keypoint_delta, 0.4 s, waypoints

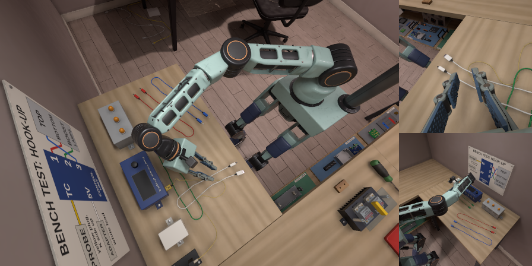R 85 650 109, 69 69 -21, -31 2 -95, 29. Camera 744, 7 93 37, 100 -7 0

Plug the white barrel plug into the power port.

R514498467481504579524504574
